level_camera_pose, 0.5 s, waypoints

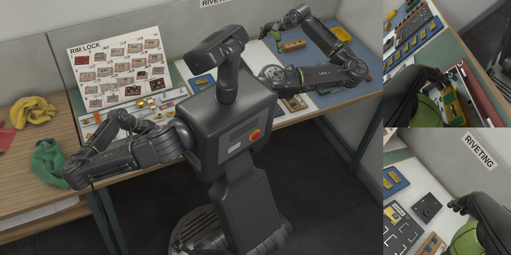R 310 1068 1366, -1 100 0, -59 -1 81, 96, tips 15 -12 123, 21 106 124, 4 106 125, -13 107 122, -28 104 102. L -197 1307 1023, 1 100 -2, -92 0 -39, 69, tips 14 -3 124, 24 -87 126, 6 -88 125, -10 -42 56, -22 -42 51. Base. Camera 2169, -2 76 65, 100 2 0
R578767592499600500441499581096t500500500i500500500m500500500r500500500l500500500 L451827506501600498408500461069t500500500i500500500m500500500r500500500l500500500 B500500500

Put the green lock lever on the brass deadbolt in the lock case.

L451828506502600499408501461054t501480499i499509500m500507499l501501501
